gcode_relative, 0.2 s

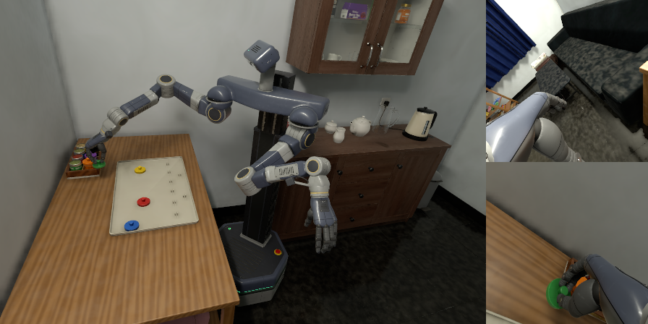R 503 -588 114, -1 1 -100, 69 -73 -1, 9, tips 16 31 125, 24 56 125, 6 55 126, -10 41 57, -22 41 52. L 421 415 146, 0 -1 -100, -77 -64 0, 96, tips 15 12 123, 21 -106 124, 4 -106 125, -13 -107 122, -28 -104 102. Base. Camera 1164 498 817, -77 -39 -50, -50 86 9

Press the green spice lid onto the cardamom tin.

T1 G91 G1 X10.2 Y-42.7 Z13.3 A0.0 B0.0 C0.0 S0.0
T1 M100 (thumb) 0.0 1.2 -0.9
T1 M100 (index) 0.0 -1.0 0.0
T1 M100 (middle) -0.1 -1.0 0.0
T1 M100 (ring) -0.9 0.7 -0.4
T1 M100 (little) -0.3 1.1 -1.0
